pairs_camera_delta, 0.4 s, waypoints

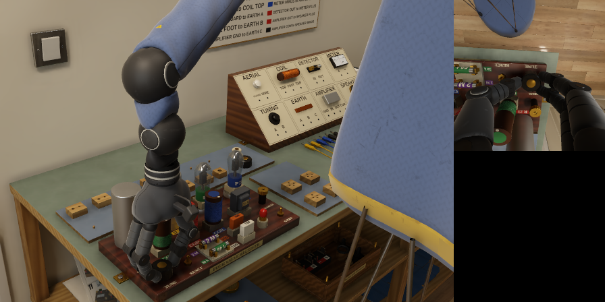R -120 208 947, -5 91 41, -74 25 -63, 27, tips 0 -25 175, 15 26 178, -15 24 177. Base. Camera 670, 4 -89 -44

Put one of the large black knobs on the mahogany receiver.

position x=+0 y=+0 z=+0 rotation rx=+0.3 ry=+0.2 rz=-0.3 grip=+8 thumb thumb_x=+0 thumb_y=-4 thumb_z=+0 index index_x=+0 index_y=+4 index_z=+0 middle middle_x=+0 middle_y=+4 middle_z=+0 | base forward=+0 left=+0 turn_left=+0.0
